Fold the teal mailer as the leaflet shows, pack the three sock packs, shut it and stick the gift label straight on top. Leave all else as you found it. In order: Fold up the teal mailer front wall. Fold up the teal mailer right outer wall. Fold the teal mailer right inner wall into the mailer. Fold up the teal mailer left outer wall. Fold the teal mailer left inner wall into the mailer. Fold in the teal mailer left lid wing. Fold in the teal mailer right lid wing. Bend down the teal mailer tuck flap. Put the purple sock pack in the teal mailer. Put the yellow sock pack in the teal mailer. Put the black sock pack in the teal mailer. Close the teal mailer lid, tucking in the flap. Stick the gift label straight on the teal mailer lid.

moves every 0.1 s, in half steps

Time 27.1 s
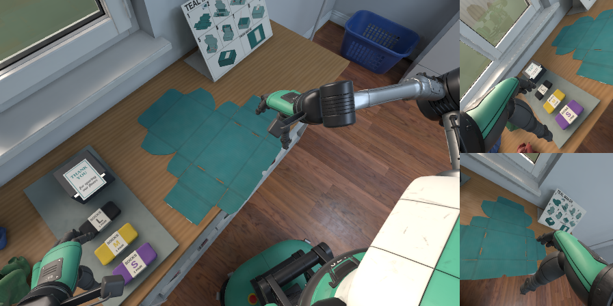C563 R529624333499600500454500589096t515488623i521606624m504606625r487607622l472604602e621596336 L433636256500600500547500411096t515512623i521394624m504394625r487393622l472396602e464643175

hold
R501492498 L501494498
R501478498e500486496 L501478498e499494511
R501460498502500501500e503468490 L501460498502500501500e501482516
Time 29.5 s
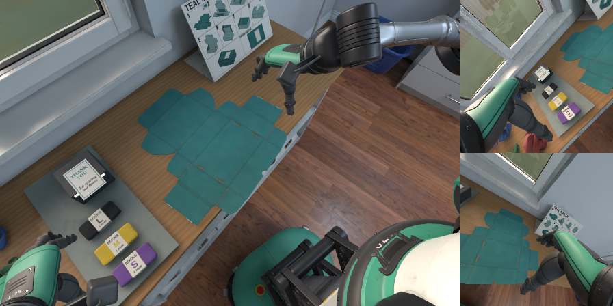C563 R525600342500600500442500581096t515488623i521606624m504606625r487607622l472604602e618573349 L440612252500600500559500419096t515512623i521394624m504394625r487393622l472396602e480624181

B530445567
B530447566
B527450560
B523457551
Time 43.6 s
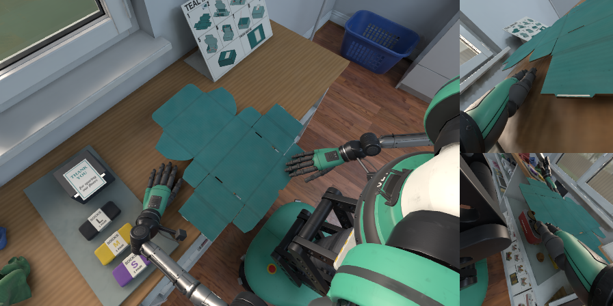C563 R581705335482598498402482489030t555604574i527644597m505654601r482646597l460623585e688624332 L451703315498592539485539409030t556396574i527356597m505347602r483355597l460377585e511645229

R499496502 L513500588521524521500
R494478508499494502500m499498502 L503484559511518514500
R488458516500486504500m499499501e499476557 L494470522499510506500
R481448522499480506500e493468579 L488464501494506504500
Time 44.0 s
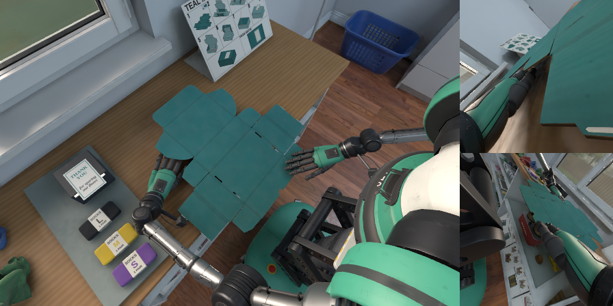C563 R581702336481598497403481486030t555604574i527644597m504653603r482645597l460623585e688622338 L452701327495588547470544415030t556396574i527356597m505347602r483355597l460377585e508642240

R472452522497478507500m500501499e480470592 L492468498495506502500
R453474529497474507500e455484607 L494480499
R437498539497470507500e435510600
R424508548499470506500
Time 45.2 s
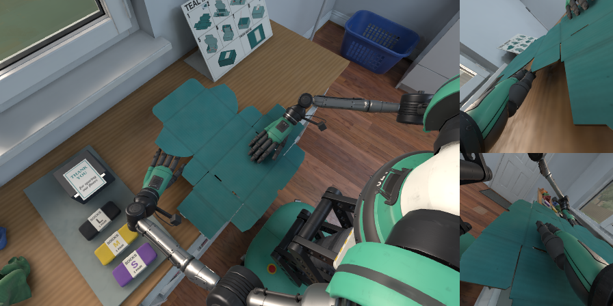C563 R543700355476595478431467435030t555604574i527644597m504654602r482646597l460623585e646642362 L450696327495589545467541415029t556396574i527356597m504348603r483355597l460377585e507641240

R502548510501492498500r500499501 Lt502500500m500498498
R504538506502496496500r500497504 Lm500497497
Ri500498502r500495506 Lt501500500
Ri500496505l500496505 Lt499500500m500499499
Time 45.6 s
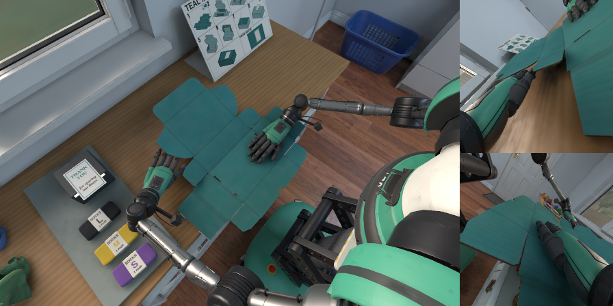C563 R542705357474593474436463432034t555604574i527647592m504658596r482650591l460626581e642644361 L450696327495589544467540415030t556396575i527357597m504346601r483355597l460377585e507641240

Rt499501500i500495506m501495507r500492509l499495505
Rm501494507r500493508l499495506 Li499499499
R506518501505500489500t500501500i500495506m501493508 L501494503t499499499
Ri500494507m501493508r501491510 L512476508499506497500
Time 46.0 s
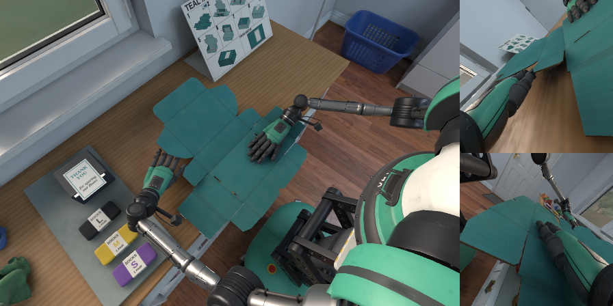C563 R542705357473593474436463432033t555604574i527646593m504657597r482648593l460625583e642644361 L450696327495589545467540415030t555397575i527357597m504346601r483355597l460377585e507641240

Rt499500500i500494507m501492509r501491510l500495506 L525456512495512496500
Rt495502500i500493508r501491510l499495505 L534446512492518494500t499499499m500500501
Rt499500500m502492509r501491510 L537448507490520493500
Rt496502500i501493508m502492509r501493508 L536452495488522488500t501500500
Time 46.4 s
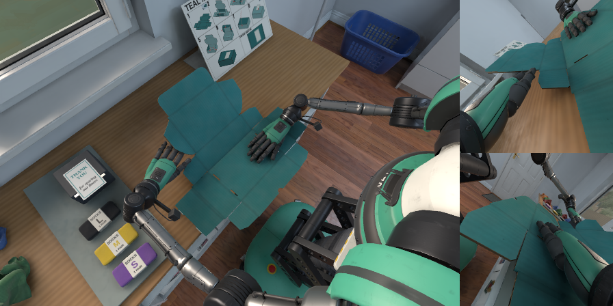C563 R542705357473593474436462433031t553605574i526645594m503656599r481646596l460621587e642644361 L456687328502591540459538417028t554395574i524359600m504346601r483355597l460377585e505639238

Rt501500500i501492508m503492509r502492509 L537458482485526484500i503497496
Rt502499500i501492509m503492509 L537466473484526483500i504497496
Rm503492510l500498502 L538476472482526482500t501500500i505496495
Rm503491510 L538488472483522481500t501501500i505496495
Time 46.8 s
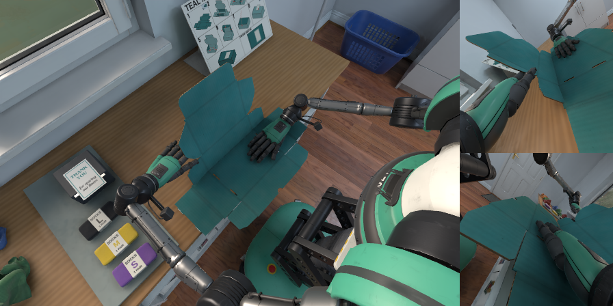C563 R542705357473592474436462433031t556604574i526645596m503655600r482645597l460621587e642644361 L464680323519594529450534421029t556396574i525358598m504346602r483355597l460377585e501636238

Rt495502500i501492509m503490510 L537498473484518479500
Rt497501500m503490510r502492508 L534506474484514479500t499500500i505497496
Rt499501500l500499501 L534510474484514479500
Rt503499500i501492508 L534516474484514479500
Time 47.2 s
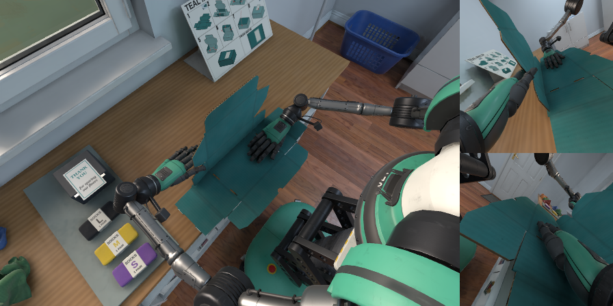C563 R542705357473592473436462433029t553605574i527644596m504654601r482645598l460621587e642644361 L472680318535592516447534422031t556396574i527354593m504346602r483355597l460377585e501635240

Rm504490510r503493508 L534520474484514479500i504499499
Rl499500500 L534530474483510481500i503502503
Ri501492508m504490511 L537538473483506481500t501500500
Rl499501499 L540550472482502482500
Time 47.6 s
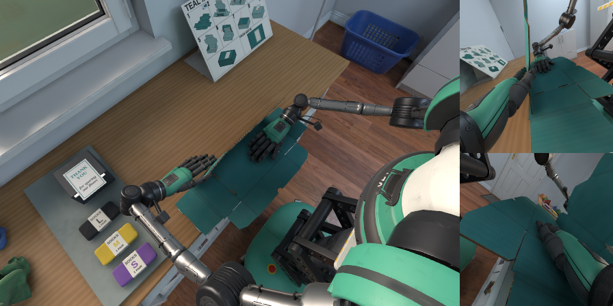C563 R541705357473592473436462434030t556604574i527644596m504654601r482645598l460621587e642644361 L478684313548587505447534422033t556396574i528351589m504346602r483355597l460377585e502636242

Rr502494507l500501499 L537556473483502485500t498499500
Rm503490510r502493508l500501499 L524542483488502492500i501506508
Rm502491510r501492508l500501499 Lt498499500i500507509
Ri499492508r501489510l500501499 Lt497499500i498508510m500503503
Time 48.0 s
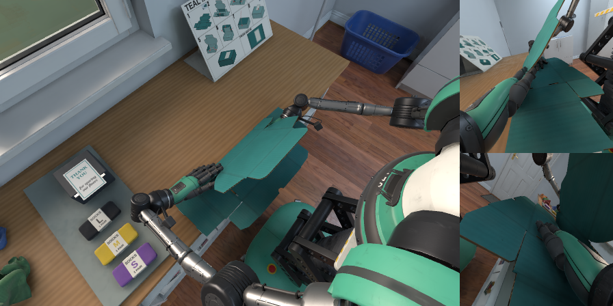C563 R542705357473592473436462434030t556604574i528644597m505654601r483645598l460622586e642644360 L485692308557582498450533420033t558397575i530351589m504346601r483355597l460377585e504638243

Rm502490510r501493507 Li498509511
Li497510512m500502502
Ri499492508m502489510r501493506 Lt496498499i497510512m500499498
Rm502490510r501493506 Li496510512m500500499
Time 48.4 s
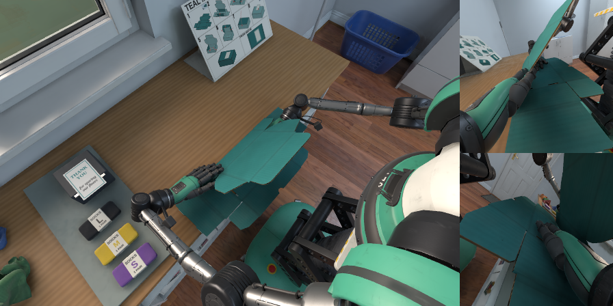C563 R542705357473592473436462433030t556604574i527644597m505654601r483645598l460623585e642644360 L485692308557582498449533420031t557397575i529354594m504347603r483355597l460377585e504638243

Rm502489511 L492498503498500504500t495498499i496509510
Rr501493507 L479476512504500511500i496510511
Rr501492508 L466454524510500516500
Rm502488511 L460450528513500519500t496498499
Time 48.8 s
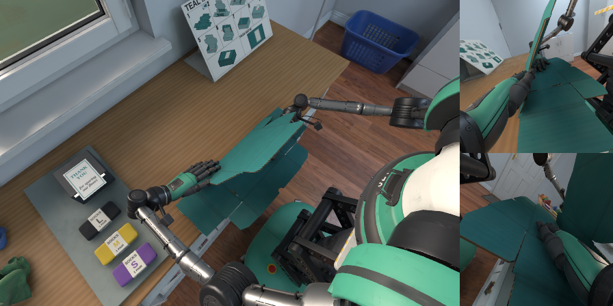C563 R542705357473592473436462433030t556604574i527644596m505654601r483644597l460623585e642644361 L482687310552585501448533422027t553396575i524359600m504347602r483355597l460377585e502637242

L459460529515498520500t499499499i501506506e484482497
L463478527516494521500i502502502
Rm502488512r501492508 L466492526516490521500t501500500i503500499
Rr501492509 L471500524516488521500t503501500i503498498
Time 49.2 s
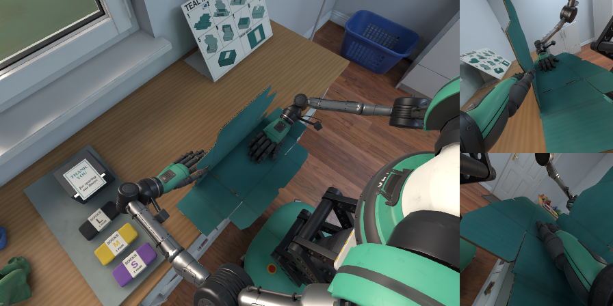C563 R542705357473592473436462433029t556604574i527643597m504653601r482644598l460623585e642644361 L475682315541591510446534423024t552395574i524364605m504347602r483355597l460377585e500635241

L471500524516486521500t503501501i503498497
Rr501493508 L470502526516486521500
Rr501494507 L468506525516486521500i502498498
Ri499492508 L466516526514484518500i501496497
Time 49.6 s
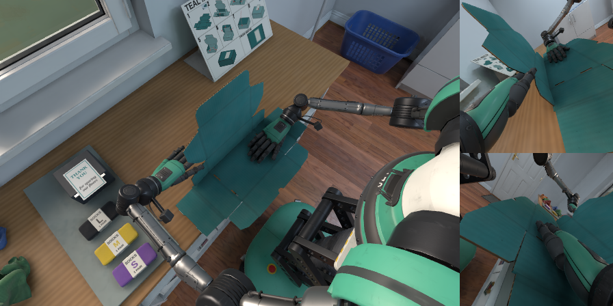C563 R542704357473592473436461433030t556604574i527643597m504654601r482645598l460623585e642644361 L467683321523594525448534422027t555396574i527361601m504347602r483355597l460377585e502636238

Rr501494506 L464526520513482515500t501500500i501496497
Rr501494506 L466534515512480512500i499497497
L467534500508480511500
L466526468499482506500t498499500i499499498
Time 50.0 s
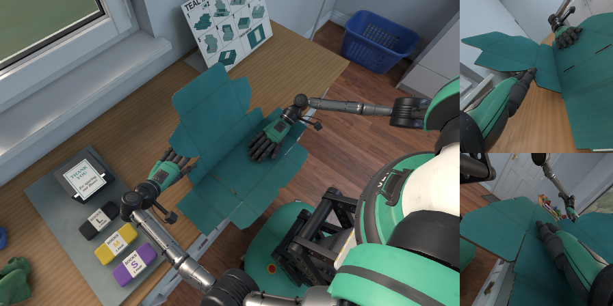C563 R542705357473592473436461433030t556604574i527643597m504654601r482645598l460623585e642644361 L460688324512593534455536418029t556396574i527357598m504347602r483355597l460377585e504638238

L463514438490486502500t501500500
L460506426487488498500t500500499
Rm502487513 L461504424487488498500t499500500
Rr501494506 L467500425486488498500t499500500
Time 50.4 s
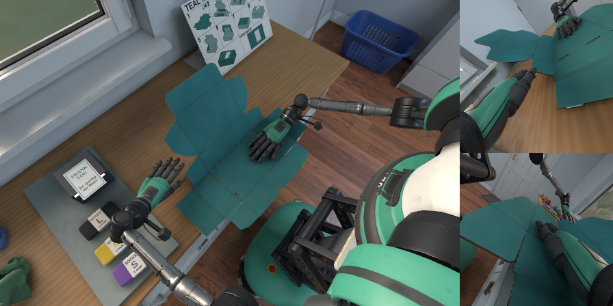C563 R542705357473592473436461433030t556604574i527643597m504654601r482645598l460623585e642644361 L452691310508595529464529411029t556396574i527357596m504347602r483355597l460377585e503638229

L483498423486486498500
L517498424492484498500e523500407
L549500426498484499500t501500500
Rr501494505 L569500431501486498500
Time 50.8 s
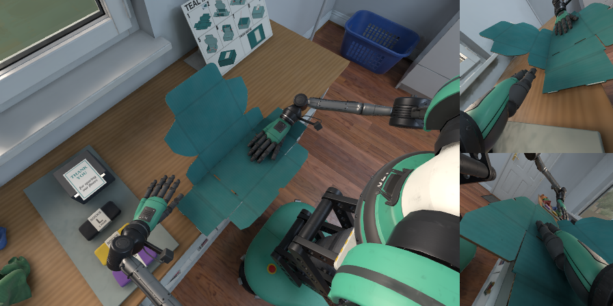C563 R542705357473592473436461433030t556604574i527643597m504654602r482644598l460623585e642644361 L454690294505597523474524406029t555396574i527356596m504347602r483355597l460377585e508638212

Ri499493508r501495505 L571500434501488498500
L571500434499490497500
L570502436499490497500
Rr501494506 L572502437501490498500
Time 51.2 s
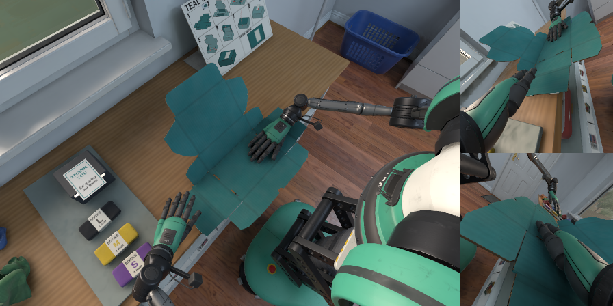C563 R542705357473592473436461433030t556604574i527644597m504654601r482645597l460623585e642644361 L469690280504597524482524405029t556396574i527356596m504347602r483355597l460377585e520634191

Ri499493507 L577500441502492501500
Rm502486513 L587498453505496503500
Rr501494507 L597498469509500504500
Ri499493508r501495506 L603496494510502507500
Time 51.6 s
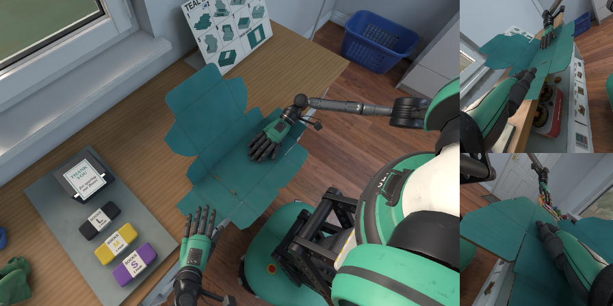C563 R542705357473592473436461433030t556604574i527643597m504654602r482644598l460623585e642644361 L485690271501596527485527405029t556396574i527356596m504347602r483355597l460377585e537630178

Rr501494507 L603490516508502506500
Rr501495506 L602486533509502504500e558488481
Ri499493507 L598484545511502505500
Ri499494507r501495505 L594484554511502505500
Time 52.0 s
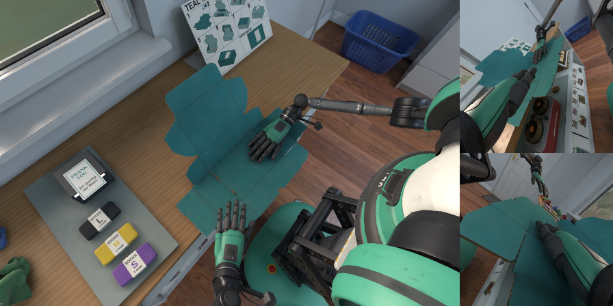C563 R542704357473592473436461433030t556604574i527644597m504654602r482645598l460623585e642644361 L509688277497594534482533407029t556396574i527356596m504347602r483355597l460377585e551627174

Ri499493507r501496505 L591482561509500504500
Ri500494507 L588480566509500504500
Ri500493507r501496504 L585478572509502504500
Rr501495505 L581478576509502504500e544542534
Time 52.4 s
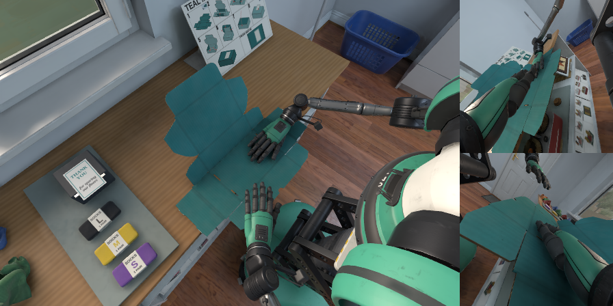C563 R542705357473592473436461433030t556604574i527644597m504654601r482645598l460623585e642644361 L527684290493592540480538410029t556396574i527356596m504347602r483355597l460377585e558631176

Rr501494506 L575480580510502503500e555550546
Ri499494506r501496504 L573480584510502503500e561550558
Ri499493506m503486513 L561482576507502503500e556542555
Rr501496503 L536488546505502503500e533522533
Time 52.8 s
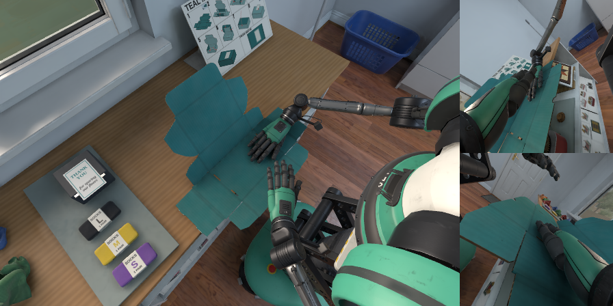C563 R542704357472592473436461433029t556604574i527643597m504653602r482644599l460623585e642644360 L541681305492589545478542412029t556396574i527356596m504347602r483355597l460377585e570641187

Rr501496502 Le508506511
Ri499492507r501497502
Ri499492508m502487513r501498501
Rr501497501
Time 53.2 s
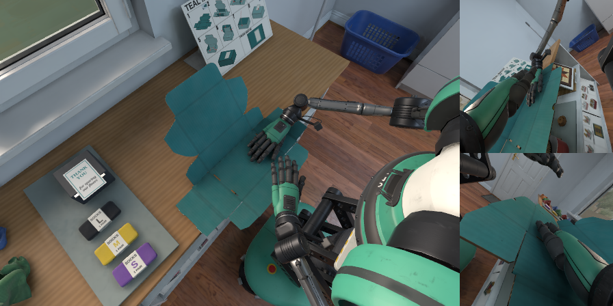C563 R542705357473592473436462433029t556604574i527643597m504654602r483644597l460623585e642644360 L544680309491588546477543413029t556396574i527356596m504347602r483355597l460377585e571641189

R509524500
Rr501498501 L498502504
Ri500492509r501497503
Rr500501499 L499502502
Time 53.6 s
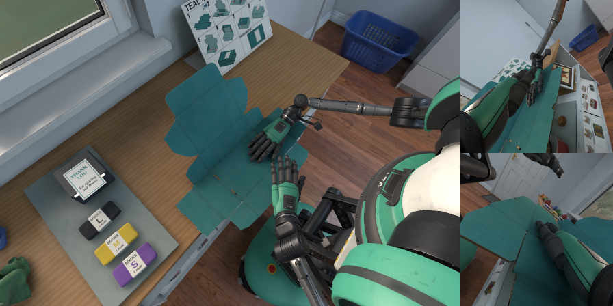C563 R542705357473592473436462433030t556604574i526644596m504654601r483644596l460623585e642644360 L544680309491588546477543413029t556396574i527356596m504347602r483355597l460377585e570642189

Rm503486514
Rr500497505
Rm503484514
Rm503484515 Lt505504502i499503504m500500501
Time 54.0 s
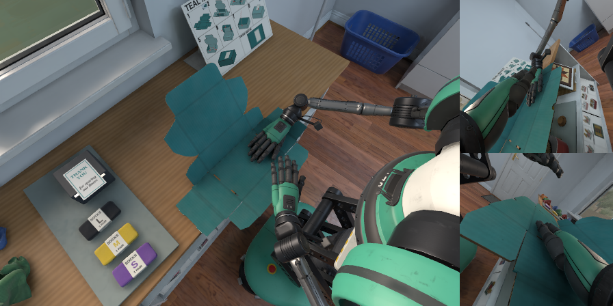C563 R542705357473592473436462433030t556604574i527644596m504654601r483645597l460623585e642644361 L544680309491588546477543413029t556396574i527356596m504347602r483355597l460377585e571642189

Rr500497504 Lt520524515i498508510m500508509r500504504l500500501
Rr500495505 Lt519553533i496522520m500522516r502513512l502503505
Rr500496505 Lt494580546i495531523m500530519r503524519l506508509
Rm503484514 Lt449592537i496524516m500533515r504530519l510515514
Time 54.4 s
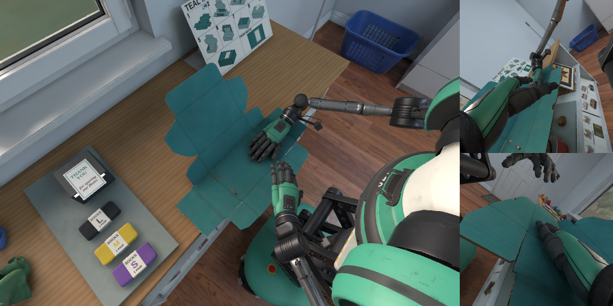C563 R542705357473592473436461433030t556604574i527644597m504654601r483645597l460623585e642644360 L544680309491588546477543413065t570456613i522382618m504372620r485372612l464382591e571642189

Rr500496505 Lt446568519i498516508m500523508r503519511l509515512
Lt458535504i499509504m500515504r502515506
Rm503484515r500496504 Lt483516497m500508501r501508503l502504503
Lt492507498i500503501r500506502l501501501
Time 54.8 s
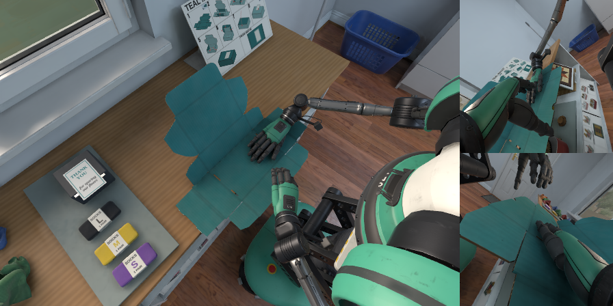C563 R542705357473592473436461433030t556604574i527643597m504653602r483645598l460623585e642644360 L544680309491588546477543413096t519509624i521394624m504392626r488392621l471394601e570642189

L499502502t495505499
L500522504501504503500t497502499
Rr499497504 L503550508505508507500
L503564512511512510500
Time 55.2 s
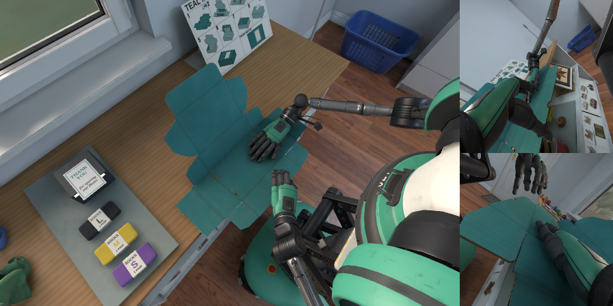C563 R542705357473592473436461433030t556604574i527643597m504654602r483645598l460623585e642644360 L544685310491587548473544414096t515512623i521398625m504393625r487393622l472395602e567642188

L499562515513514511500e421508498
Rr499498503 L489544519513512511500e424510506
L478522523513510511500e434510513
Rr500497503 L475496524506500505500e473510514
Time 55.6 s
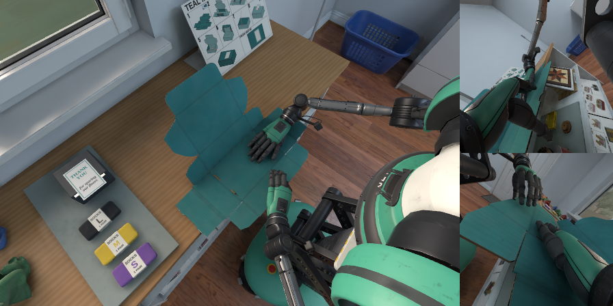C563 R542705357473592473436461433030t556604574i527643597m504654602r482645598l460623585e642645361 L541694314488581557462549422096t516513623i521398625m504393625r487393622l472395602e552644189

L477476520497490496500
Rm502484515r500496504 L479464516493484492500
Rr500498502 L478460514491482491500t495497501
Rm503485514 L475468515486480491500t494495502
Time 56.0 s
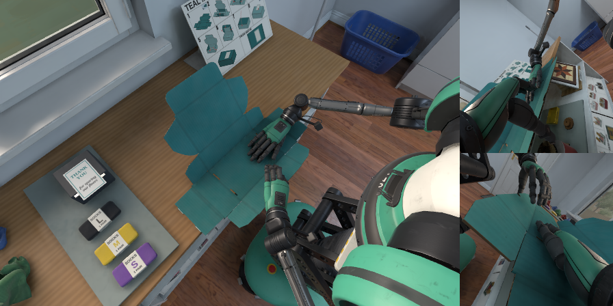C563 R542704357472592473436461434029t556604574i526643598m503653603r482644599l460623585e642644360 L538688316486585552474547416096t520516622i521398625m504393625r487393622l472395602e561646192

Ri501493507r501498501 L473476514482478491500t492494502
Rm504485514r501498500 L476484513478478490500t492494502e565518553
Ri502493506 L477488511477478487500t492494501e542516551
Rr501499499 L477488511477478487500t492494501e522516546
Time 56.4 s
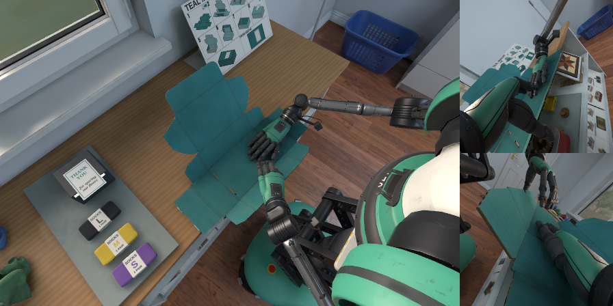C563 R542704357473592473436462434030t556604574i526643597m503654602r482644597l460623585e642644360 L535685318487592537491536407096t517512623i521398625m504393625r487393622l472395602e574649202

Rr501498500 L477490511480478486500t493495501e511516543
Ri502492508m505484514r501501498 L478492509480476486500t493496501e501518540
Ri502493507r501502498 L480494510480476486500e494518539
Ri502493508r501502497 L480496510479476488500t495495501e491518542
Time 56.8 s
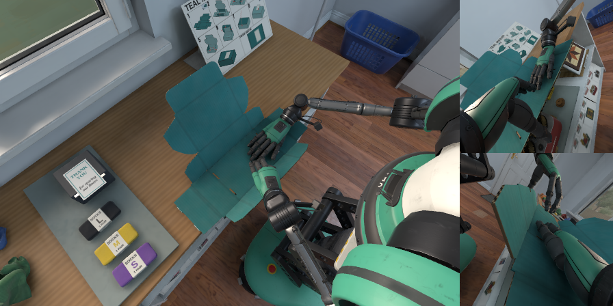C563 R542705357473592473435462434030t556604574i526643596m503654601r483646594l460623585e642644361 L532684319491597523510524403096t513513622i521398625m504393625r487393622l472395602e575652210

Rr500499502 L478498509477476489500e486518547
Rr500499502 L478498509475474488500e481520549
Ri502491509m506483516r499500501 L478498509475472488500t498495502e474518550
Ri503491509r499501499 L480498510476472486500e469518552
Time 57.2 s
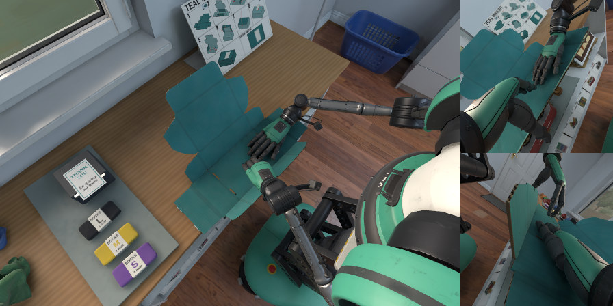C563 R542705357473592473435462434030t556604574i526644596m504654601r482646595l460623585e642644361 L529684319496600505529506404096t512514622i521398625m504393625r487393622l472395602e572656219

Rr499500501 L479500512476474486500t500494502e463516553
Rr500499503 L482502514476474486500t501492503e458516555
L483504516475474488500t502492503e456512554
Rm506482516 L485504517475476488500t503493503e453510557
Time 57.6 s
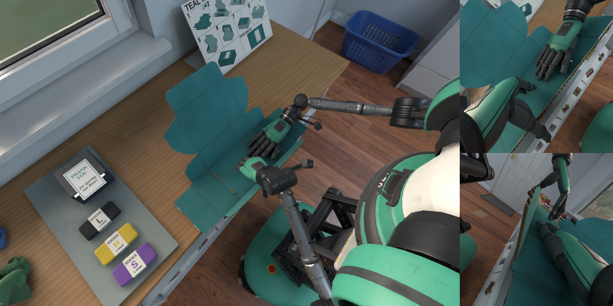C563 R542705357473592473435462434030t556604574i527644597m504654601r482646596l460623585e642644361 L526684321506599489545487411096t512512623i521398625m504393625r487393622l472395602e564659229

Rr501500500 L484504519476478486500e452504559
Rr500499500 L479498525476480486500t503494502e446500567
Rm505482516 L474490536477482487500t503493502e439494577
Rr500500499 L484496528481486489500t503495502e445494554
